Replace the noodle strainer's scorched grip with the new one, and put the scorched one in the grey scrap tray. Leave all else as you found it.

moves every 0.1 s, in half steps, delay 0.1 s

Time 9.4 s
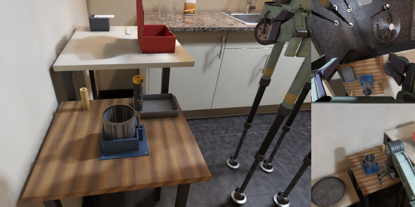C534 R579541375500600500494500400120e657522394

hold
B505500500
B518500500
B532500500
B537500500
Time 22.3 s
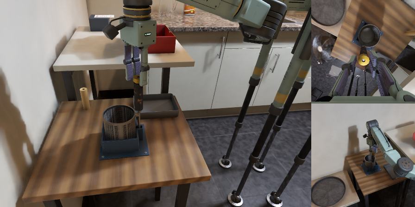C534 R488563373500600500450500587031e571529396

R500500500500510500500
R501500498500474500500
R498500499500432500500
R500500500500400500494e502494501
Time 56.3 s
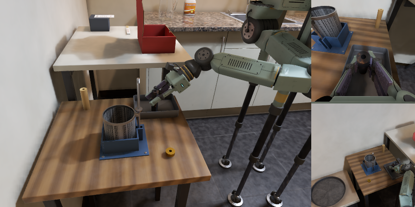C534 R499608414423560478471499596022e626569385

hold
R500500500500500500515
hold
hold
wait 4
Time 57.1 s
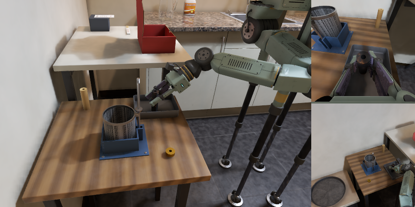C534 R499608414423560478471499596034e626569385

hold
R500488500500500500504
R500464500
R500438500500500500507
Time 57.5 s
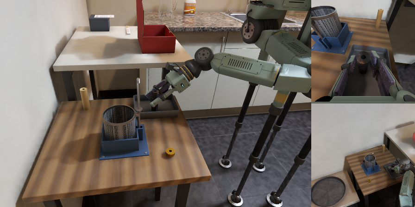C534 R499606414423560478471499596042e626566385

R498420499e494448493
R480422501500500500508
R449440500
R419466500500500500505
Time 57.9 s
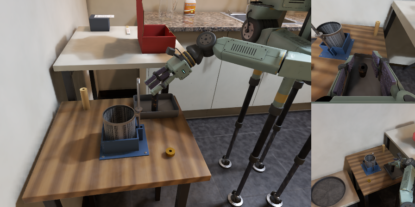C534 R496590414423560478471499596053e620556383

R406486500
R402494500499500502504
R402498500
R400504499499510502500
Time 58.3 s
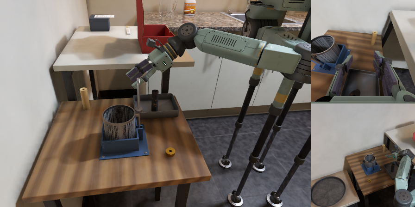C534 R479587414423560478471499596059e605554383

R399510501501528503500
R408514502500542504500
R416516501500546506500
R432514500498538506500
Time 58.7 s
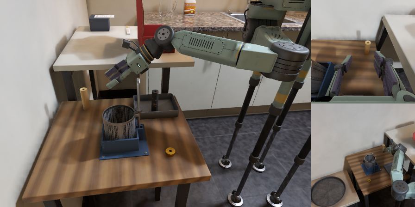C534 R456589415420559495492498600060e588554386

R449510500499530504500
R470506500499518504500
R488504498501508503500
hold
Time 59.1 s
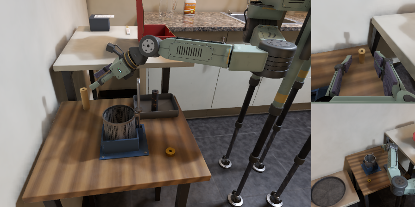C534 R446591416419558510511499599060e584554387

hold
hold
hold
R485520499500500500496
R471540498500500500492
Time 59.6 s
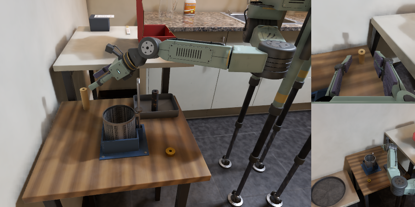C534 R446591415419557510511498599060e583555387

R458556499
R455556500497500501490
R459548502
R463538501500500500492
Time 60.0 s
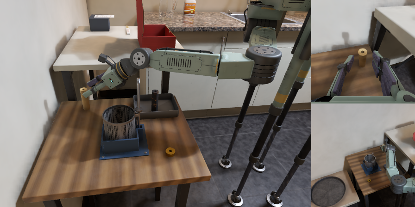C534 R437602416419557510512499599047e574561391

R468530501
R471524502
R482514502
R494504500
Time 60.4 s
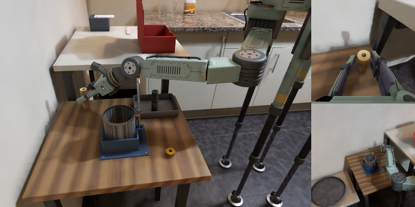C534 R431609416419558511512498599041e569564394

hold
hold
R500500500500500500460
hold
hold
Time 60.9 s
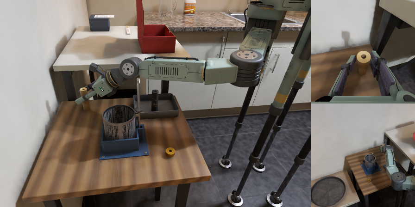C534 R430609416419557510512499599038e569564394

hold
hold
hold
hold
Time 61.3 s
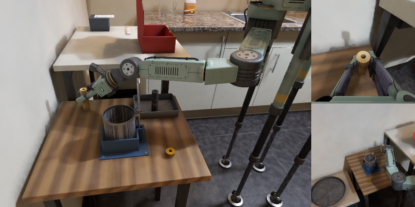C534 R430609416419557510512499599024e569564394

hold
hold
hold
R500496500
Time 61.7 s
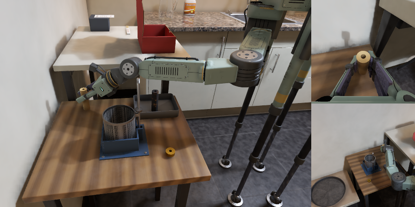C534 R430609416419557510512499599023e569564394

R500472494
R501444485e507464494
R506420477e509450493
R510406472e514448490
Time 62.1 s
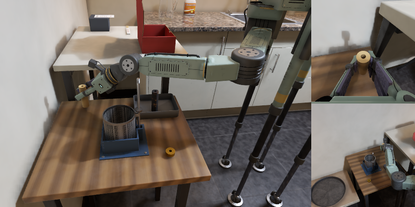C534 R430603415419557510512499599023e569561393

R519398466e521448489
R530402466500496500500
R542410462500480500500
R553414455500462500500
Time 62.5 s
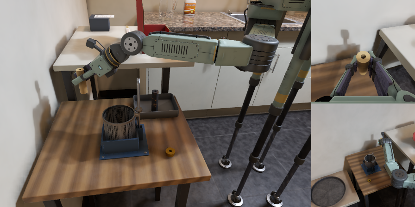C534 R434583408419557509511499599023e574550391

R562424454500456500500
R570430454500454500500
R575436453500454500500
R577436452500454500500e548438503
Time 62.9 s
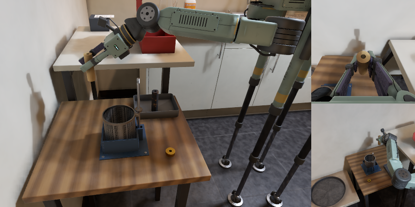C534 R449564397420557482477499597023e588533388

R580438451501454498500e544436508
R581442449501454498500e537460505
R584450446500458500500e539488497
R585462442500466500500e548492496
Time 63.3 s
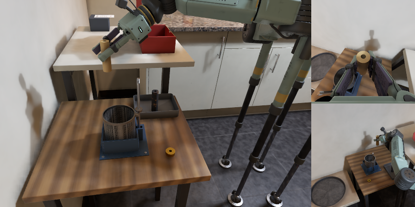C534 R466551387430557458448498585023e597525389

R583478443501480498500
R575490447501492498500
R560498454
R539502470
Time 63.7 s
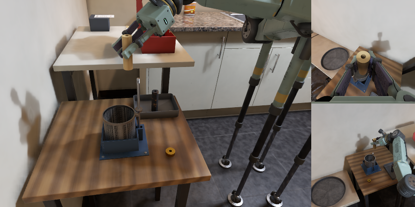C534 R483547375436558449437499578023e611525387

R519502484
R506502496
hold
hold
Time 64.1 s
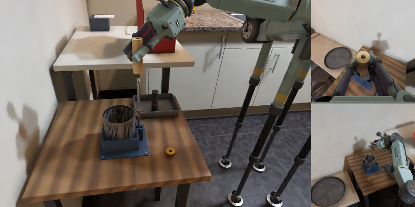C534 R486547372436558449437499578023e614526387

hold
R501514498
R503526499
R503528499
R502520501
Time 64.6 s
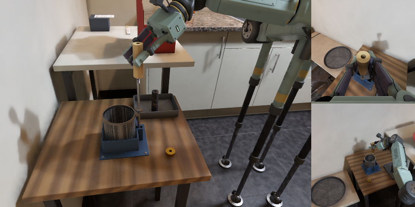C534 R487551372436558449437499578023e614528387

R499510502
hold
R500500500
hold
hold
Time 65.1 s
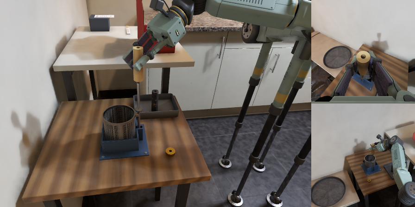C534 R487553372436558449437499578023e614529386

R500500500
R500514500
R500538500e501514496
R500558500e502522494
R500570500
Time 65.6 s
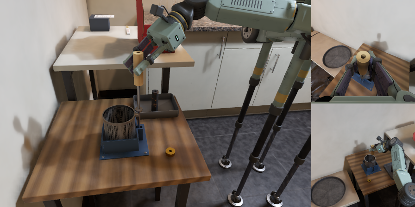C534 R487558372436558449437499578023e615530386

R500566500
R500562500
R500550500
R500536500
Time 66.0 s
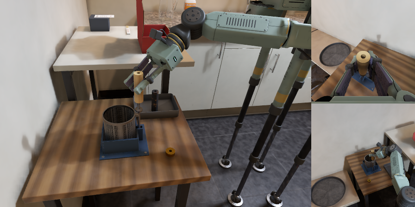C534 R487571372436558449437499578023e615537384

R502526501
R502522501
R500518500
hold
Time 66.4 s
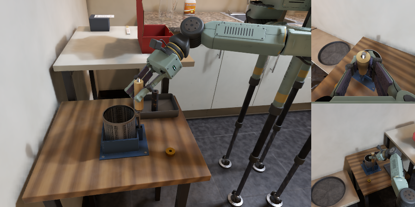C534 R487577372436557449437499578023e615542384

hold
R500504500500500500514
hold
hold
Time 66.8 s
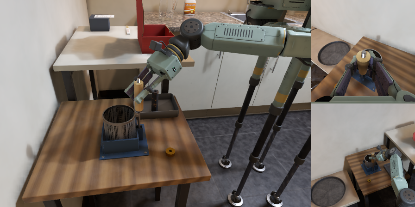C534 R487578372436557449437499578027e615542384

hold
R503498503501500498506
R520496516505500493500
R539494527512498485511
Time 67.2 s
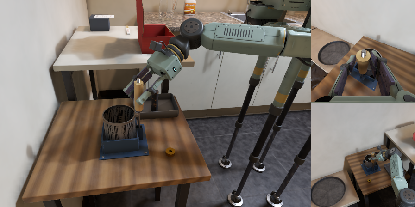C534 R489578373437559450437499578044e615541384

R555498525521492478500
R562506512527486472507e507458509
R555516488534476472500e495468507
R544524467537466475500e478484502
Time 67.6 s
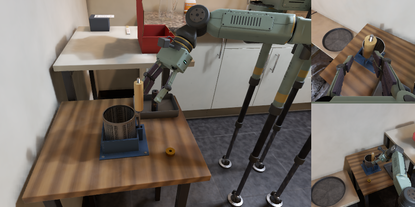C534 R500579375454578457429497571054e618533385

R538532454539460474500
R538534448539458474505
R535536451537460475500
R532540454537462475503
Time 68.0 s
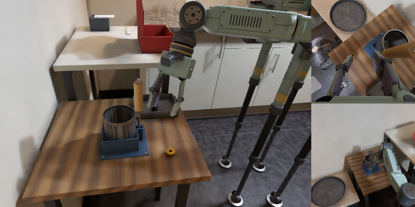C534 R508585365480594472411495546059e610534385

R527552461536466477500
R523564468530474481500e463530497
R516572480524486487500e472536496
R508572490517496494500e482542496
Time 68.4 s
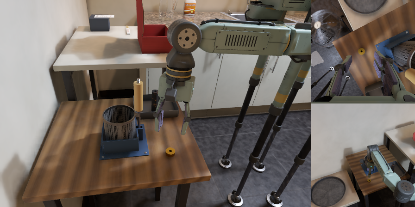C534 R513598358498600493404500528060e602541384

R504562495512500496500e486536497
R501544498509500499500
R499522502504500500500
hold
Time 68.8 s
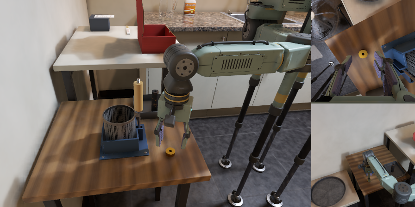C534 R513608358500600501404500528060e600547384

R500500500
hold
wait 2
R501520498500500500487
R500540496500500500479
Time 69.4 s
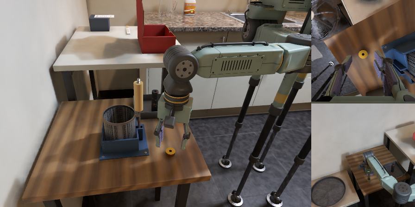C534 R513610358500600500404500528060e600548384

R499544497
R498534499
R500520500
hold
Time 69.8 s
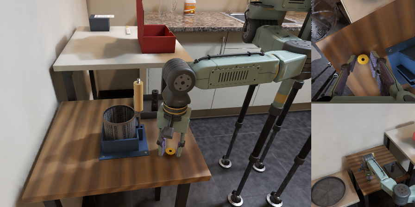C534 R513617357500600500404500528039e600552384

hold
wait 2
R500500500500500500484
hold
hold
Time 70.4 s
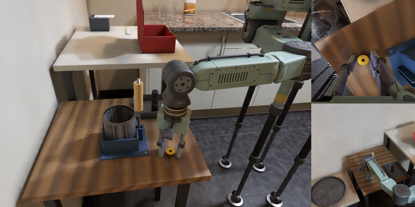C534 R513617357500600500404500528036e600552384

hold
hold
hold
R500498500500496500494
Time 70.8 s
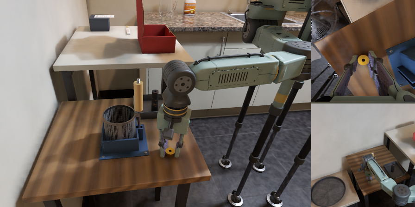C534 R513617357500600500404500528028e600552384

R500486500500474500500e502484501
R500470500500448500500
R500456500500424500500
R500448500500408500500e497472501
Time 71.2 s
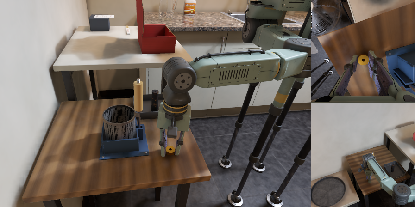C534 R513613357500600500400500502027e600549384

R500444500500400500500e501464503
R500442500500398500500e497464503
R500446500500400500500e494464504
R497446501500398500500e492464505
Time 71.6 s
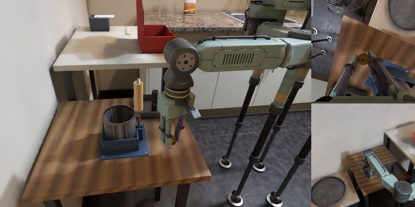C534 R513601357500600500424499435027e600541384

R497444501500398500500e492468505
R497442503502398501500e492468505
R494440504502398501500e488462508
R490434505500396500500e485458512
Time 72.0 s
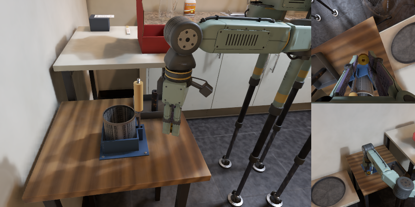C534 R513589358500600500489500401027e598534386

R488432508500398500500e481458512
R486430510500398500500e479456516
R486432508500396500500e479456518
R484430509500396500500e478458520
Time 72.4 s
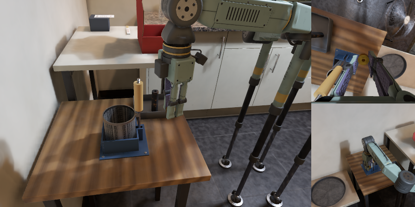C534 R510575359500600500560500420027e594525389

R485434512500398500500e478460520
R480438514500396500500e473460522
R477446515500398500500e468464522
R472452517500400500500e465480519
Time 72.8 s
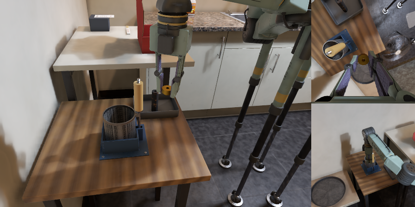C534 R507563362500600500597500475027e590518393

R470460519500398500500e464492517
R469468521500396500500e464490517
R466476524500396500500e465486519
R463480525500400500500e465486521
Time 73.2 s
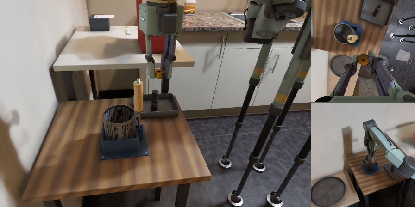C534 R500553366500600500583500555027e581514398

R461484526499404502500e461488520
R464492523499414502500e470490519
R470496519500432500500
R478496513500454500500
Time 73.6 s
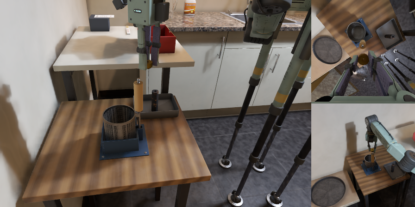C534 R492551372500600500530500595027e573512402

R488498508500478500500
hold
R500500500500498500500
hold
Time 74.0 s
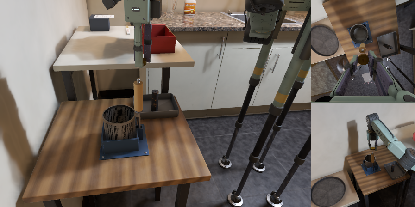C534 R490550373500600500516500599027e572512403

hold
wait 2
R494518498
R491534497
R491544497
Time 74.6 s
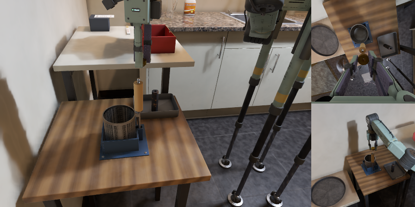C534 R489553373500600500515500599027e572514402

R496538499
R500528500
R500520500
R500518500e505500498
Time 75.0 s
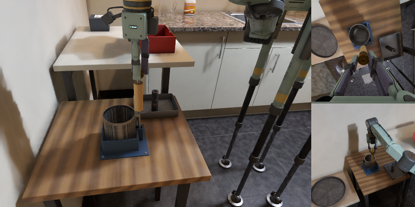C534 R488560373500600500515500599027e573517400

R500516500
hold
hold
hold
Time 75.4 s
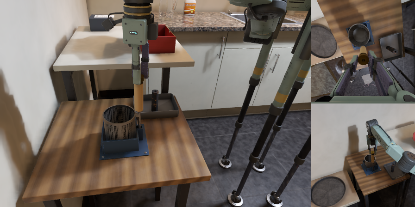C534 R488562373500600500515500599027e573516400

R500504500500516500500
R500504500500536500500
R500504500500568500500
R498504499500596500500e500510496
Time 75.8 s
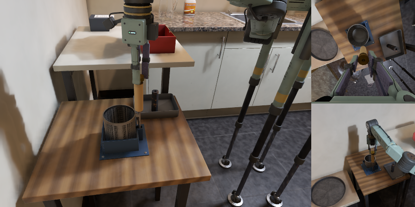C534 R488562373500600500533500594027e573518399

R500504500500610500500
R500504500500614500500e500510496
R500504500500616500500
R498504499500614500500
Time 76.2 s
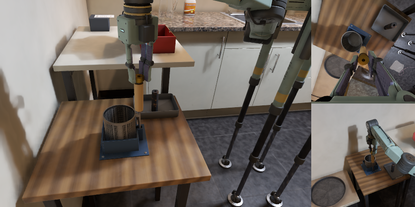C534 R488562373500600500590500543027e573520398

R500504500500616500500e500510496
R501504498500614500500
R501504498500614500500
R499504497500612500500e499508497
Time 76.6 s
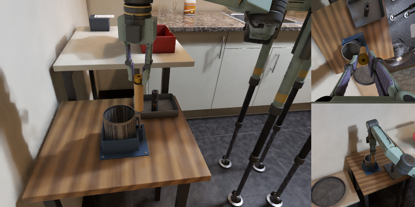C534 R488562373500600500592500461027e573522397

R498504499500614500500
R498506499500612500500
R500506500500614500500e499508497
R501506498500616500500
